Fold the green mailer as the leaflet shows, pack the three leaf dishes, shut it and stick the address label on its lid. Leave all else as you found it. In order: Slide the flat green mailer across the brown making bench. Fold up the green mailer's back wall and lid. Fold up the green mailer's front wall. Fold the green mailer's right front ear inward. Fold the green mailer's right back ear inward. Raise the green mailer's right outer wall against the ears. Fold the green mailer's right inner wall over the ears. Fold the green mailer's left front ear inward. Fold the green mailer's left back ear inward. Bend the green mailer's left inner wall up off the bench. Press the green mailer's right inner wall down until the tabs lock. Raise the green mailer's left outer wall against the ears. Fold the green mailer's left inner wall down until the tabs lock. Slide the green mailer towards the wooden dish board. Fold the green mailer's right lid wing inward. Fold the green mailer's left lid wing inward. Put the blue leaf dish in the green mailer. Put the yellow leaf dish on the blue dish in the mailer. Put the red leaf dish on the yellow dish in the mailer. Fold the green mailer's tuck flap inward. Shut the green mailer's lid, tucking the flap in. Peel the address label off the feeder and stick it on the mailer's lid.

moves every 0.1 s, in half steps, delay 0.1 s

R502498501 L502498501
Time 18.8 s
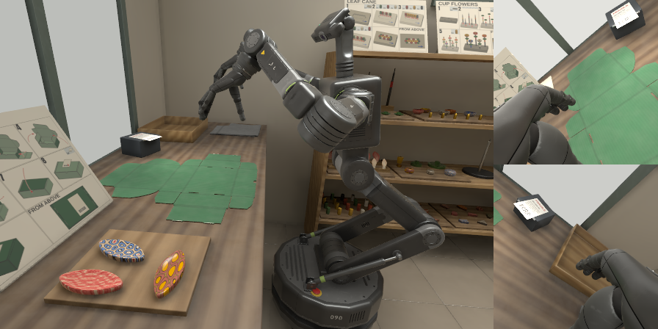C520 R481523569500600500400500510096t515488623i521606624m504606625r487607622l472604602e541506631 L484536455500600500600500490096t515512623i521394624m504394625r487393622l472396602e545527395

B498503500
B494510500
B487520501
B480530501
B474539501
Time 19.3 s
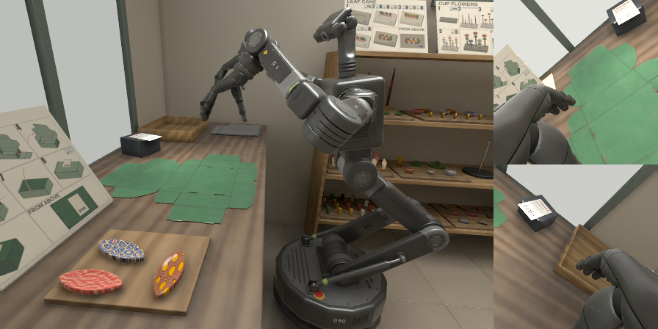C520 R483524564501600499400501510096t515488623i521606624m504606625r487607622l472604602e543506626 L486536451501600500600499491096t515512623i521394624m504394625r487393622l472396602e547527391

B470547501
B467552502
B464555502
B462557502
B462558502
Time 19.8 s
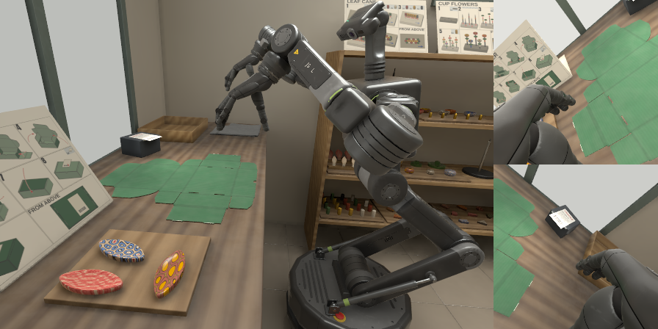C520 R497523535500600500400500509096t515488623i521606624m504606625r487607622l472604602e556506601 L501536422500600500600500491096t515512623i521394624m504394625r487393622l472396602e561527365

L504496500 B464555502
R502498501 B467551501
B470546501
B476538501
B481529501
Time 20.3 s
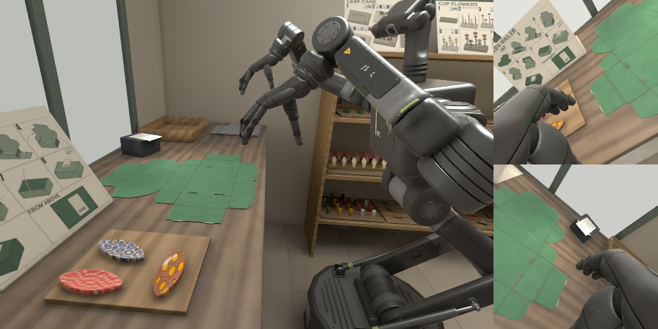C520 R512523506500600500400500508096t515488623i521606624m504606625r487607622l472604602e571506571 L517536392500600501600500492096t515512623i521394624m504394625r487393622l472396602e577527336

B488519501
B494509500
hold
hold
hold
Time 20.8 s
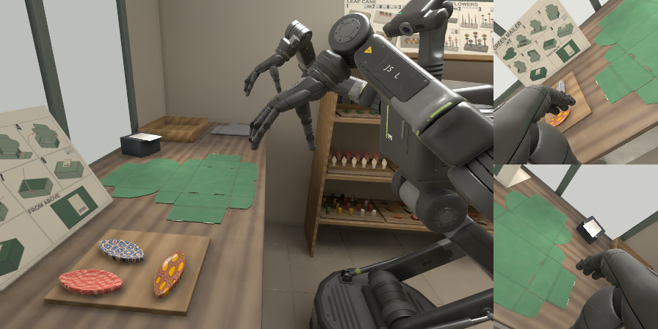C520 R516523499500600500400500508096t515488623i521606624m504606625r487607622l472604602e576506562 L520536386500600500600500492096t515512623i521394624m504394625r487393622l472396602e582527326

hold
hold
hold
hold
hold
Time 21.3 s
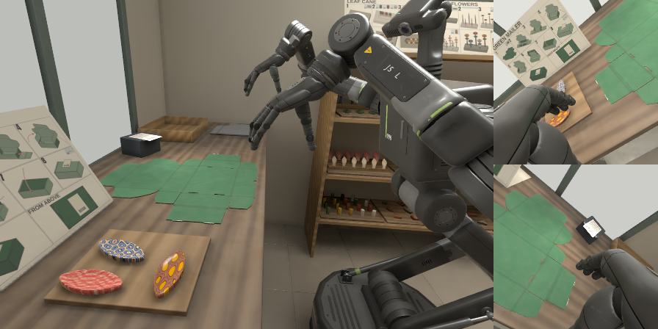C520 R516523499500600500400500508096t515488623i521606624m504606625r487607622l472604602e575506562 L520536385500600500600500492096t515512623i521394624m504394625r487393622l472396602e582527326

hold
R503500497496500498500
R504502486490500498500
R505506474481500494500
R507512461472498489500
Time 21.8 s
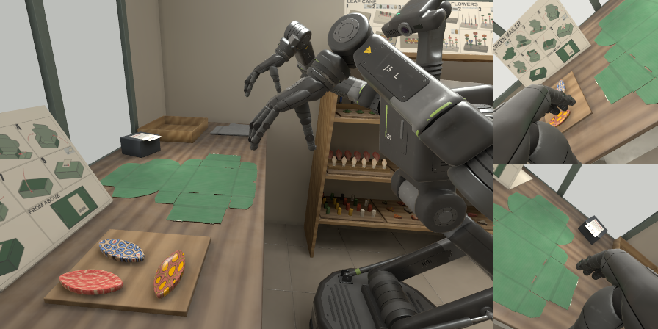C520 R516524497501600496400502508096t515488623i521606624m504606625r487607622l472604602e575506562 L520536386500600500600500492096t515512623i521394624m504394625r487393622l472396602e582527326

R509514451461500484500
R512510440452500480500e491530500
R515506428441502475500e493530501
R518498421433504468500
R521488415424508459500
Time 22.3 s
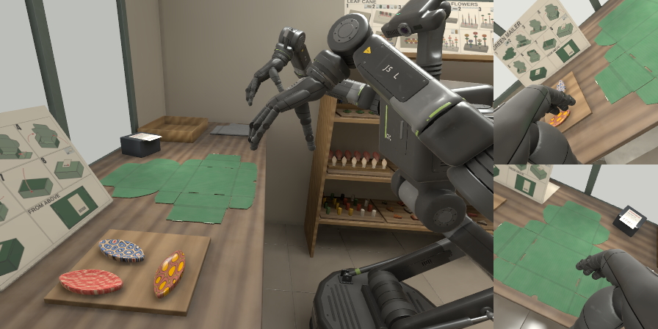C520 R519526482516590461402519505096t515488623i521606624m504606625r487607622l472604602e573512561 L520536386500600500600500492096t515512623i521394624m504394625r487393622l472396602e582527326

R522474413417512451500
R519458419412516442500e489556495
R515440428408518432500e493556497
R504424443403520419500e494562495
R489414462399520408500e493570490
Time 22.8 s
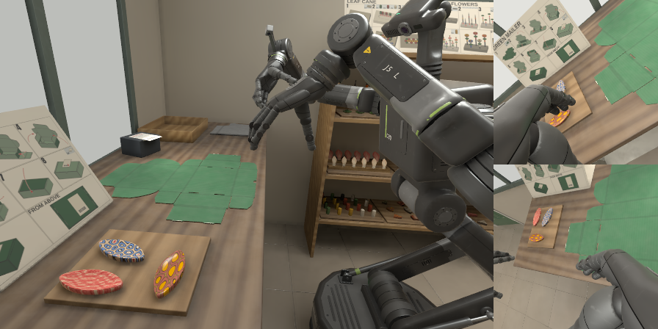C520 R523515461537531412420559487096t515488623i521606624m504606625r487607622l472604602e570524560 L520536386500600500600500492096t515512623i521394624m504394625r487393622l472396602e582527326

R468406488396520396500e496576489
R444406516396520385500e499580487
R419420547394516375500e504582486
R395442577393512368500
R372474607389508362500
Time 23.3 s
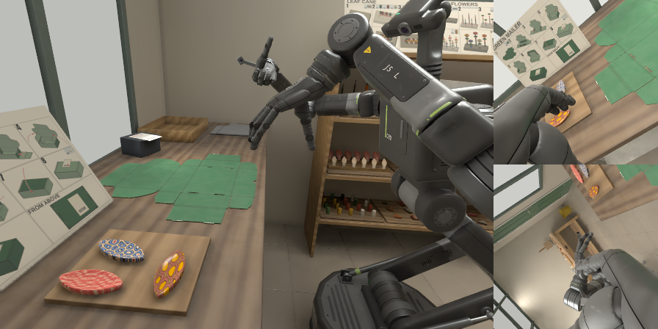C520 R510491462502433426481572434096t515488623i521606624m504606625r487607622l472604602e569541557 L520536386500600500600500492096t515512623i521394624m504394625r487393622l472396602e582527326

R358514629387504361500
R351558645383500361500
R350600656379500364500
R359638660380502368500
R376668657383508376500
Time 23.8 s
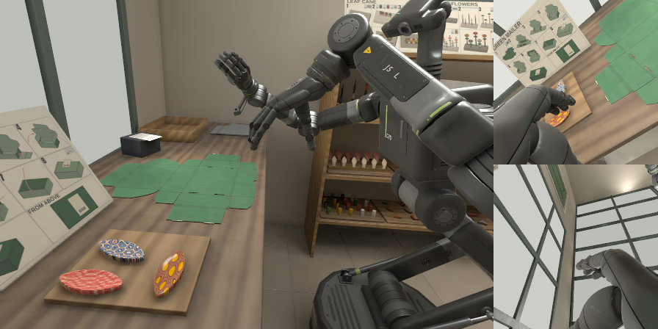C520 R473502497416445497517481403096t515488623i521606624m504606625r487607622l472604602e574560554 L520536386500600500600500492096t515512623i521394624m504394625r487393622l472396602e582527326

R400682648392516385500
R427678632407520396500e516532490
R451662612424522406500e506518492
R473640589441520416500e498508490
R490616570458516424500e493498492
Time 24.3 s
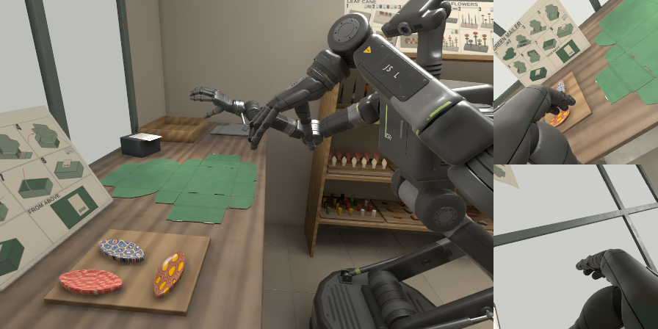C520 R453546529409536518460425448096t515488623i521606624m504606625r487607622l472604602e578570551 L520536386500600500600500492096t515512623i521394624m504394625r487393622l472396602e582527326

R505592553467510432500e487490494
R516572538475504438500e486484496
R523556526479498444500e484482497
R526542514482492452500e484480497
R531530505486490458500e486480498
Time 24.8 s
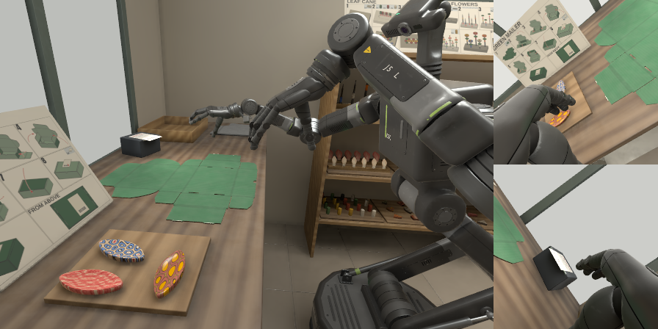C520 R456568539441580508423446467096t515488623i521606624m504606625r487607622l472604602e576568551 L520536386500600500600500492096t515512623i521394624m504394625r487393622l472396602e582527326

R533522500488488464500e487482499
R535514496488486468500e487482499
R531512494488486473500e489484500
R527506493488488477500e490486498
R525502494491490481500
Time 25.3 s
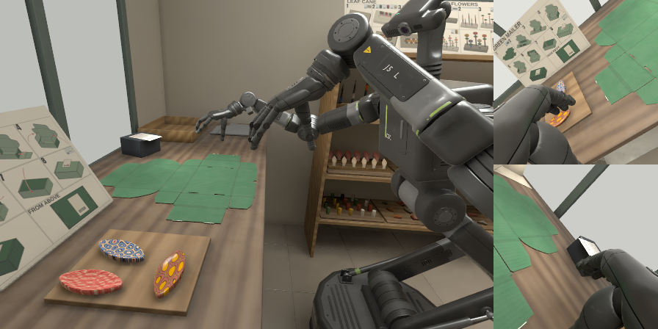C520 R464573538465593493414465463096t515488623i521606624m504606625r487607622l472604602e574564550 L520536386500600500600500492096t515512623i521394624m504394625r487393622l472396602e582527326

R520500494493490486500
R515498496495492491500
R510498498
hold
hold
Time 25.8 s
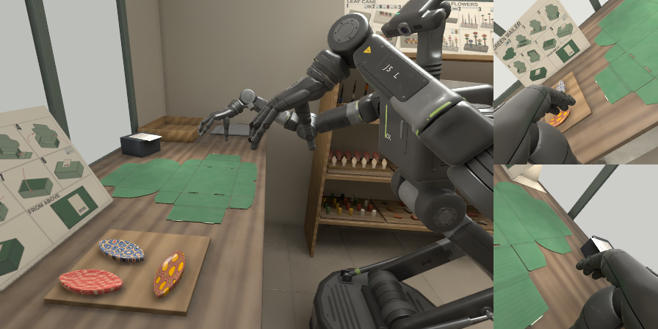C520 R468574536473596487414470459096t515488623i521606624m504606625r487607622l472604602e573562551 L520536386500600500600500492096t515512623i521394624m504394625r487393622l472396602e582527326

hold
hold
hold
R504496502
R504494502
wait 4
Lt509495502i500496498m500499500
Lt540471500i502488494m500489498r500496499l500499499
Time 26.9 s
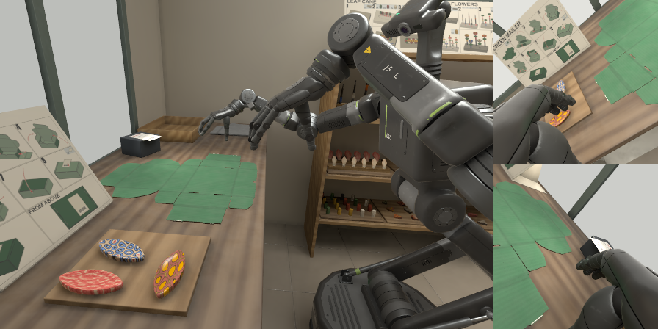C520 R468574537473596487414470459096t515488623i521606624m504606625r487607622l472604602e573562551 L520536386500600500600500492096t515512623i521394624m504394625r487393622l472396602e582527326

Lt558440485i504472483m500473493r498485494l497496497
Lt546417465i505465474m500466486r497477489l493488491
Lt504414453i504472476m500473485r496474484l489483485
Lt481442465i502487487m500485489l491485485
Lt478472484m500490491r498490492
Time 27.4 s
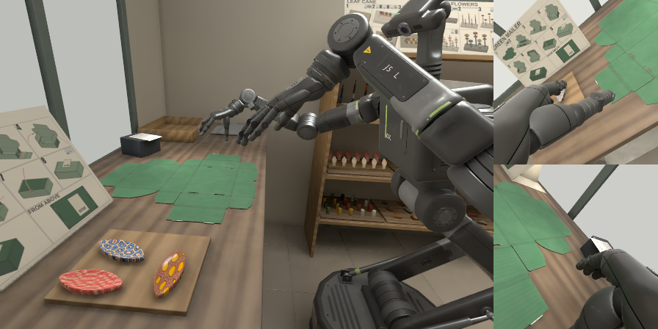C520 R468574537473596487414470459096t515488623i521606624m504606625r487607622l472604602e573562551 L520536386500600500600500492050t579425591i526362604m504358613r485369610l466386596e582527326

Lt490492496i501497496m501493493r499492492
Lt495497499m501495495
Rt509505502i500504498m500501500
Rt540530500i501512494m500511498r500505499l500501500 Lt498499499m500499499
Rt558560485i504528483m500524495r498515494l497504497 Li500497496
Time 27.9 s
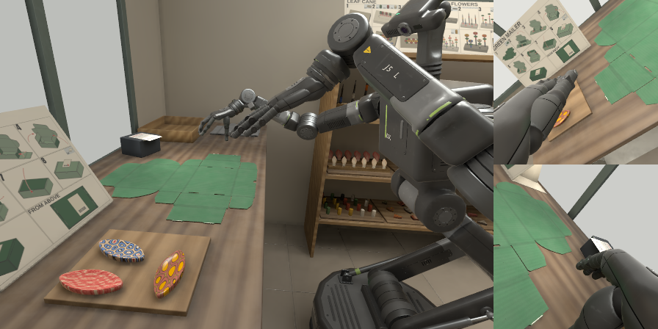C520 R468574537473596487414470459096t517489623i521606624m504607625r487607622l472604602e573562551 L520536386500600500600500492028t556397575i527359601m505347602r482356598l461380589e582527326

Rt546583465i505535474m500537484r497523488l493511491
Rt504585453i505528477m500532480r496525484l490517485
Rt481558466i502513487m501515489l491514487
Rt484526483m501508492r498512490l494510490
Rt491507497i501499500m500501500r499507493l498503496
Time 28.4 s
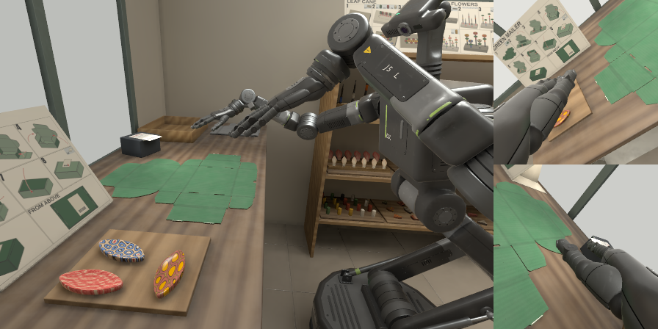C520 R468574537473596487414470459036t567594580i526641600m504648607r483636606l463617592e573562551 L520536386500600500600500492028t555396574i526359601m505347602r482355598l461380589e582527326

Rt494497507i502495505m500473517r500489508l499500500
Rt490489514i503484513m500415514r504436519l504467517
Rt483482515i502476516m501395471r507401489l513428506
Rt478485509m501428442r506418446l516423470
Rt484488505i501491504m501475452l508453452
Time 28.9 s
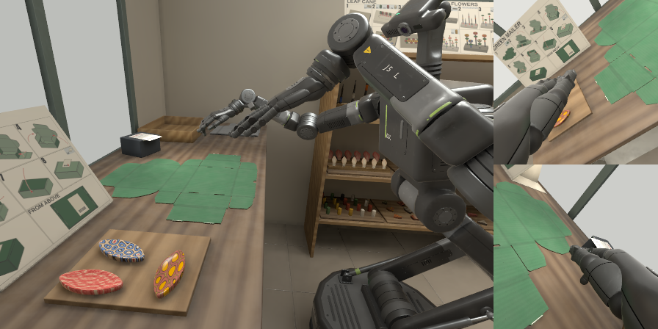C520 R468574537473596487414470459000t549590590i529622617m505564616r486574618l469583605e573562551 L520536386500600500600500492028t555396574i526359601m505347602r482355598l461380589e582527326

Rt493493502i500498500l506488466
Rt499497500m500500493
Rt500498500m500501495r500501496l502501495
Ri501503498r500500498l501500498 L475500513503502499500
Rr500500498l501500498 L437504528504504495500
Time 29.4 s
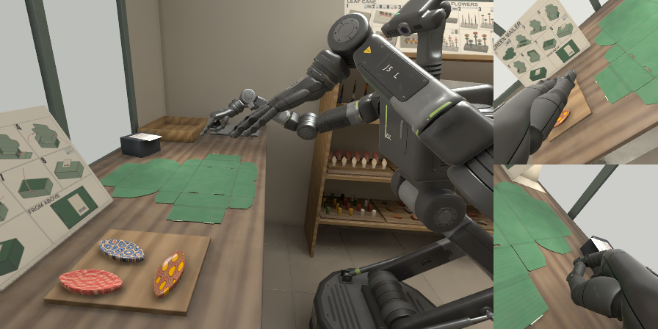C520 R468574537473596487414470459000t534579594i528607624m506540565r490537561l478536558e573562551 L520536386500600500600500492028t555396574i526359601m505347602r482355598l461380589e582527326

Rt499500500r500501499l500500498 L407512541507506494500
Rr500501499l500501499 L396520545507506494500
Rl500501499 L401532543507506494500
L409546540507506494500
L418564535509506495500
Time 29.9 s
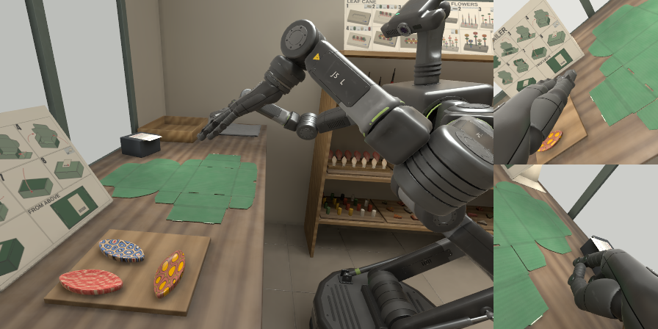C520 R468574537473596487414470459000t533578594i529607624m506540564r490538559l478537555e573562551 L501540394505600505599495487028t555396574i526359600m505347602r482355598l461380588e568530337

L423576533509506495500l499498497e467528540
R503498499 L430582530508506497500
L432586529508506497500
L435590528508506497500
L436590526509506495500
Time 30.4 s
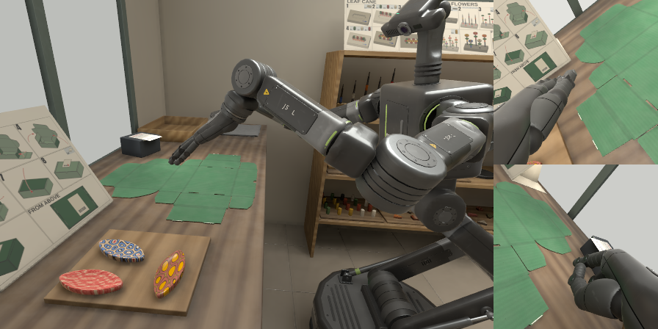C520 R468574537473596487414470459000t533578594i529607624m506540564r490538559l478537555e573562551 L483558403511599511598491482028t555396574i526359600m505347602r482355598l460380588e559536347

L454566519
L478534510
hold
hold
hold
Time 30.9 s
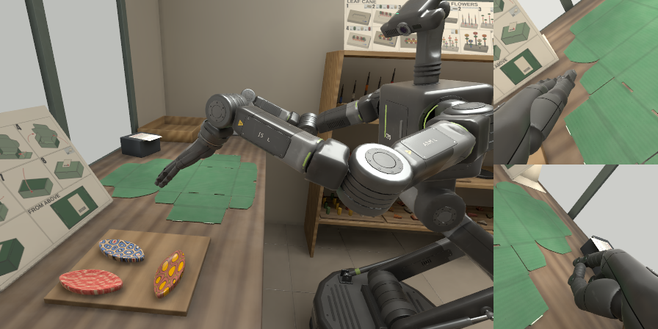C520 R468574537473596487414470459000t533578594i529607624m506540564r490538559l478537555e573562551 L473571407514598514597489478028t555396574i526359600m505347602r482355598l460380589e555541354

hold
hold
L503496499
L503494499
hold
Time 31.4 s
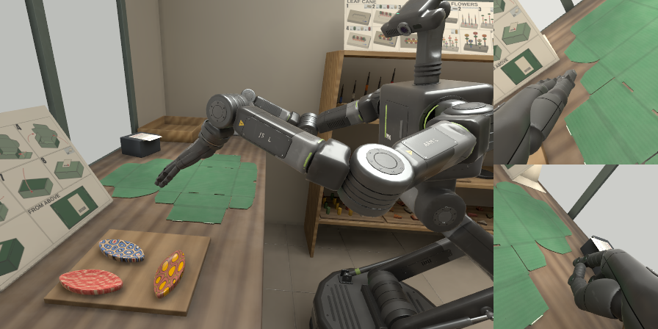C520 R468574537473596487414470459000t533578594i529607624m506540564r490538559l478537555e573562551 L473571406514598514597490479028t555396574i526359600m505347602r482355598l460380588e555541354

hold
hold
R500536500 L502536501
R498576499 L500576500
R498606499501498498500 L500606500
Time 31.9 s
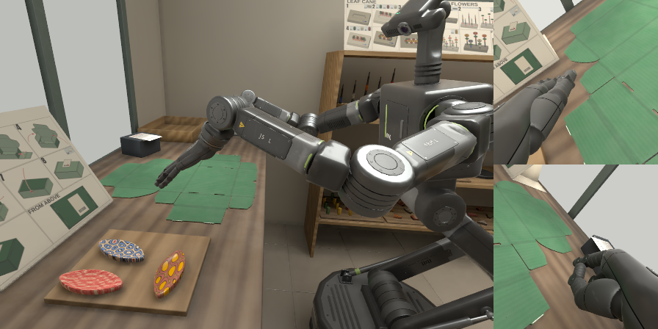C520 R468577537473596487414470459000t533578594i529607624m506540564r490538559l478537555e573563551 L473574407513598514597490479028t555396574i526359600m505347602r482355598l460379588e556542354

R496602500 L498602499e507540503
R500584500 L502586501
R504566500 L504566500
R504534500 L504534500
Ri500502498 L503514499l500498497
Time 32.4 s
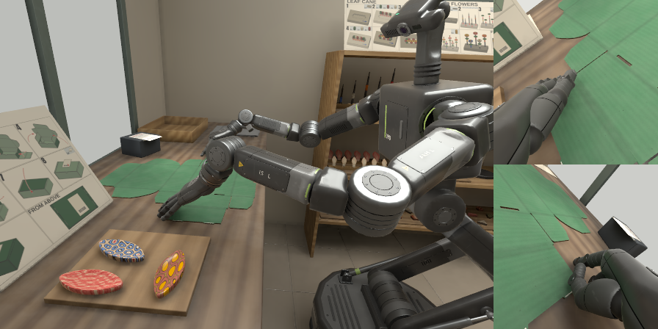C520 R467597537473595487414470458000t533578594i529609623m506540564r490538559l478537555e576570547 L473594407513598515597490479029t555396574i526359600m505345600r482355597l460379588e558551354

R503514499i500501499
Ri500501498 Lm499503503
Ri500500498 L502506501500500496500m499503504
R507512499i500500498 L512508499
R516510499i500499498 L529508498r499502502
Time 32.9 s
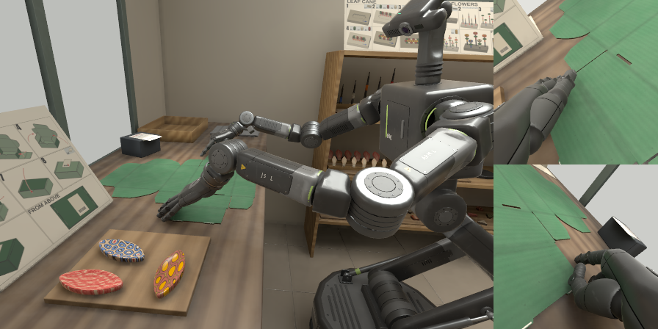C520 R468598537472595486414469459000t533578594i529613621m506540564r490538559l478537555e576571547 L473595407511598515597492479029t555396574i526359600m505345600r483354596l461380588e558552354

R525508498i500497499 L553510495m498504505
R534508498i500494501 L575506494m498506507
R547506497t501497503i500491502 L589506492r500504504
R566506495i500494502 L593506494i501498497m499507508
R581506495i501494503 L593508494r500504504e544494452
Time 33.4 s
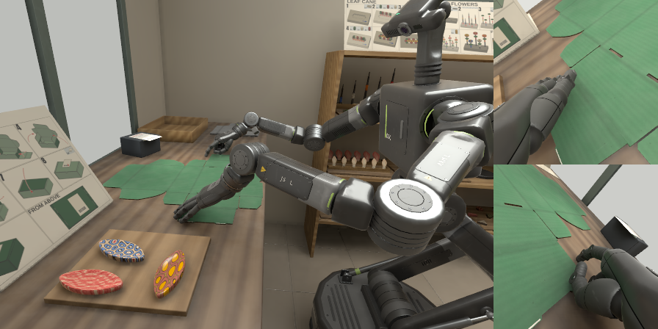C520 R474598536473595487414470459000t533580593i528613618m506540564r490538559l478537555e581575550 L486595405510598515597493479030t555396574i526358599m504344599r482354596l461379588e566553345

R588508494t500497503 L593508494i500498497r500504504
R590508495i501494503 L591508493m500507508r500503504
R590508495t500496504i500493503 L591508493r500502503
R591508493i500493504 L579506494m500508509r500503504
R591508493i500492504 L563506496r500504505
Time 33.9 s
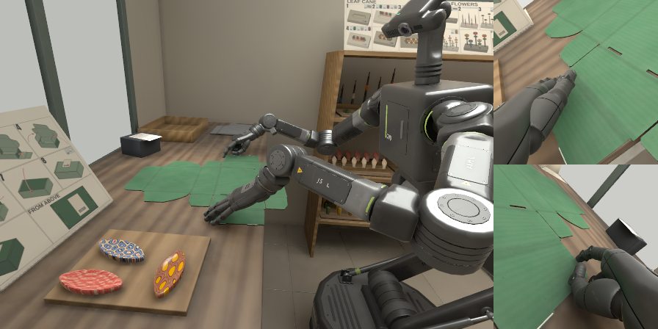C520 R494598535472595487414469459000t533578594i529613619m506540564r490538559l478537555e598583558 L506595404510598515597493479030t555396574i526359600m505345600r482354596l461379588e577552334

R579508494 L540506498m499508509
R561508497i500493503 Lm499508509r500504505
R537508497i500492503
R519508498i500491503 Lm499508508r500504504
Lm499509509r500504504
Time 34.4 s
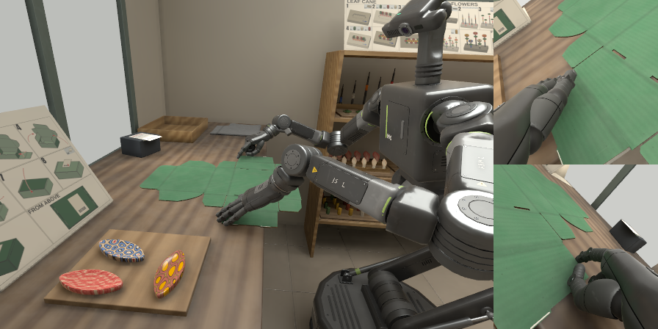C520 R507598534472595487414469459000t533577595i529613620m506540564r490538559l478537555e613585563 L512595404510598515597493479029t555396574i526359600m505345601r482355598l461379588e582551330

Rt500499502i501490504
Ri501490504 L507508499m499509509
R500506500502498496500t500499501i501489504 L505504502499500493500
R475486506498490504500 L495480520498498505500
R449466512496480509500t499500500 L484456545495498520500
R431460511491474516500t500501499i499492502 L489458576494498532500m500507506r499500500
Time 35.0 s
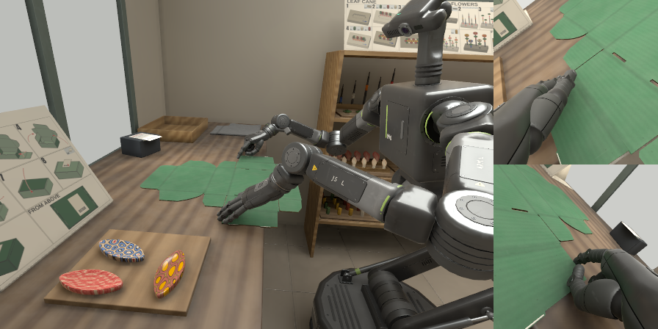C520 R505597534471595485416467456000t533576596i530605623m506540564r490538559l478537555e612584563 L511593405507599514598496479026t555396574i526359600m504352607r482358601l461379588e581551331

R430466504487472518500t500502498i499502499 L502478597493496539500m500496496r500497497
R437484493485472519500i499507498 L520500610493494541500m501493494e456552563
R440494488483474519500i500508498 L525506615494494541500m501494494e454562578
R440500488483474519500 L525512615494494541500m501497496r500499499e458570588
R438504487483474519500i500502499 L526522613496494542500m500498498e466578599
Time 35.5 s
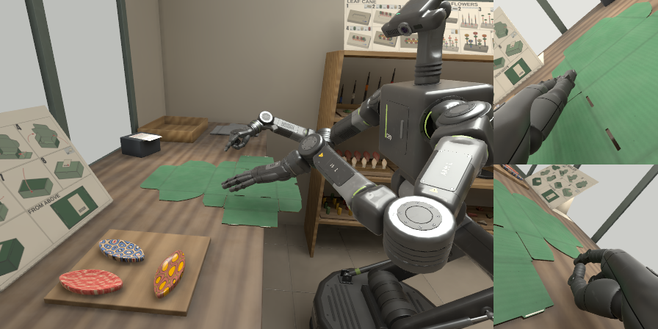C520 R489592533464587467433451444000t533578595i529609622m506540564r490538559l478537555e596581558 L512590429475596509595526482028t555396574i526359600m504348604r482355598l461379588e571560343

R438502487484474521500 L528528612498496543500e478580602
R441504484485476519500 L531538611501498542500e491580601
R463500490490484513500 L532544609503498543500e503576600
R485498493 L530546604503498541500e512566600
L520550586502498538500e517554584
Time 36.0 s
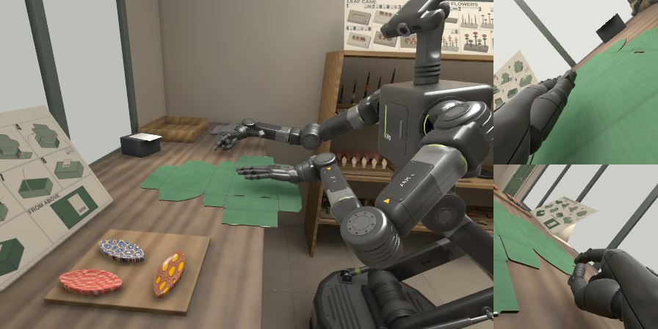C520 R476592530460577450452436440000t533578595i529610621m506540564r490538559l478537555e577573548 L517598455444583507581556486029t555396574i526359600m504346602r482355597l461379588e567578366

L506554564501498536500e519542566
L486556535502500534500e516528538
R500500491 L476550515502500529500
R488500455499494502500 L480532500502502521500t499499500
R474504416499488502500
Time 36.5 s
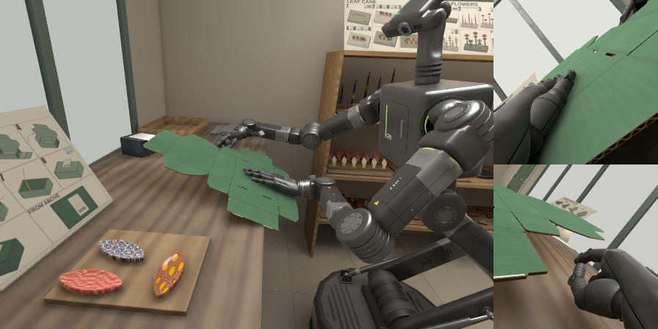C520 R476592529460577450452436440000t533578595i529610621m506540564r490538559l478537555e577572547 L516608467423564509562577488029t555396574i526357598m504346602r482355597l460378587e571588380

R464504391499484502500 L489522495t501501501l500499498
R466496390499486502500 Li503500499r500499499
R476478403497488501500 L491520491i503500499l500499498
R485464421497492503500 Li503500499r500501500l500499498
R492468455 Li503500499r500500499
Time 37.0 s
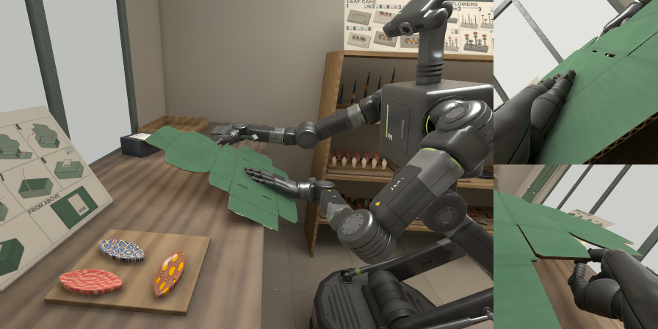C520 R470590506465575444460434437000t533578595i529610621m506540564r490538559l478537555e568569536 L516608468422562511560579488029t555395574i526356597m505346601r482354596l460377586e571588381

Li503501499
L492520494495498496500t501501502i503501499m500502501r500501502l499500498
Li503501498l499500498
Lt502502502i503503500l499500497
R501498498 L494520493495498487500i503501498r501502502
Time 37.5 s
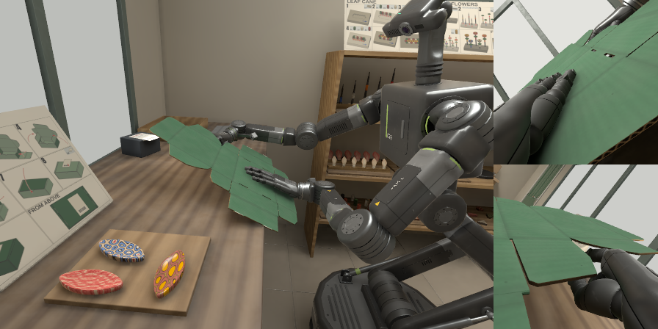C520 R469587502465574443461433437000t533578595i529610621m506540564r490538559l478537555e568569534 L516608468421561510560579489030t555395574i527355595m504345599r482353595l460376584e571588381

R504494495501498498500 L500518491494498475500m500504505l500498496
R507492494 L506518492492498464500m500505506l500500499
R510490493500496500500 L508518493492500459500i500501502l500500502e491490496
R510490492 L510516493492500455500t502502503i499501503r500504505l500501504e488488497
R510486492500496500500 L510514492492500455500r500505506e487488501
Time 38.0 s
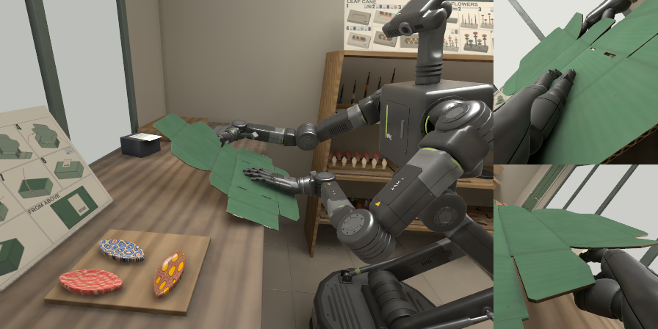C520 R470587501466574442462433436000t533578595i529609622m506540564r490538559l478537555e568570534 L518608467434574510573567487031t555396573i529355592m505344598r482352594l460376582e571588380

R509490495i501501500 L512512492493498453500i498502504m500507508r501506506l501502503e488490503
L512512492493500453500t502503503i498503504m500507508r501506507
R508488497503490499500 L514508493494500451500m499507508
R516476499505476498500i500501499 L514508493493500453500m499505506l500502502
R527462499507464499500i500502499 L513508495494500460500t501502502m499506507r500505505
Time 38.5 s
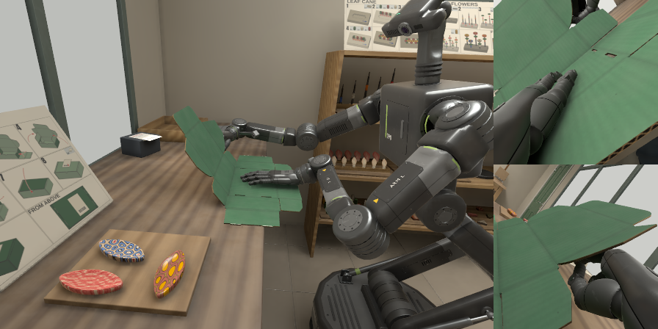C520 R472585500469575441464433434000t533578595i529610622m506540564r490538559l478537555e569570535 L522608467459591507590542486031t556397575i528356595m505346600r483354596l460377585e568585381

R535458500510458498500i500502499 L510514493t501501501m499506507
R545460498512456497500i501501499 Li498504505r501507508
R552464497515458496500 Lt501500500i498505506m500507509r501506507
R561472497520464496500 Lm500508510
R570482496524476496500 L502520495497500483500t501500499m500510511r501508509
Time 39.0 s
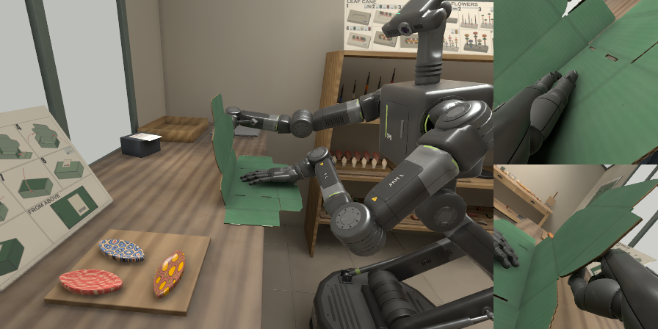C520 R483577500491580441487440421000t533578595i529610621m506540564r490538559l478537555e561556535 L523607467466594506593535485033t556397576i527354594m504343598r482353594l460377585e567584382

R575496494528490495500i501500500 Li499505507m500511512
R575508490530506496500 Lt500499499i499504505r501509510
R568514487530520496500i499499501e567572550 Lt499499499i499505506r501509510
R558520483528530495500e566560548 Lm500511512r501509510l501501501
R548520482525534494500 Li499506507r501510510
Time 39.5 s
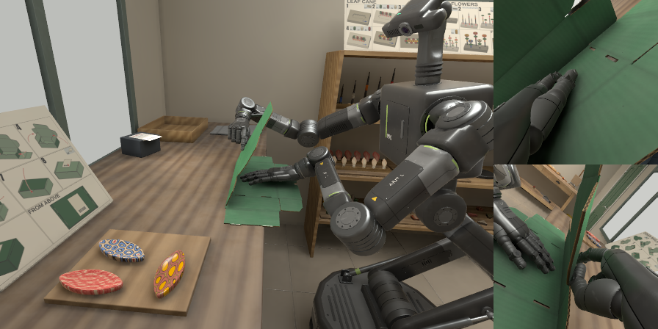C520 R499578499494592462484461409000t532578594i529610621m506540564r490538559l478537555e572569543 L523606467466594506593535485032t556396575i527355595m504344599r482353595l460378585e567584382

R540518481525534494500 Lm500512513r501510511
R536518479523534493500t501500500 Li499506507l500500501
R532516477524534491500 Li499506507m500512513r502510510
R530518478523534488500 Li499507507l500499500
R527520479520530489500 Li499506507l500499499
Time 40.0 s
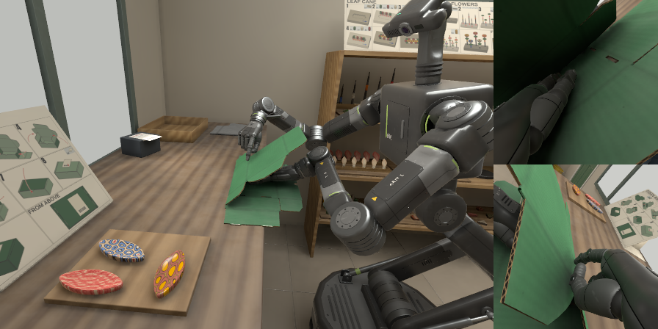C520 R508582496492598483456481412000t532579594i528610622m506540564r490538559l478537555e582576550 L523606467466594506593535485031t556396574i527356596m504345600r482354597l460378586e567584382

R526524481515524491500t501499501 Li499507507m501511511r502510510l500500499
R520522485i501499500 L505526494
R511518490506504496500t502498502 Lm501511511
Lm501513513
Rt503497503i503497501 Lm501514513r502510510
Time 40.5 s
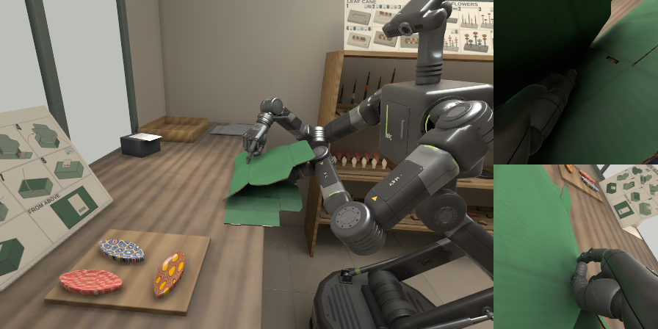C520 R511584494494599491443489419000t532580592i526612620m506540564r490538559l478537555e584577551 L523606467465594506593535486031t556396574i527356596m504345600r482355597l460378585e567584382

Rt503496504i504496502
R503506503497488501500 Lm501514513
R500496515490476507500i505496502 Lm501514514
R491482525482466510500t502496505i505495502 Li499507507
R481470531479464512500t501495505i505495502 Lm500515514
R463462534477464512500i502496501 Lr502510510
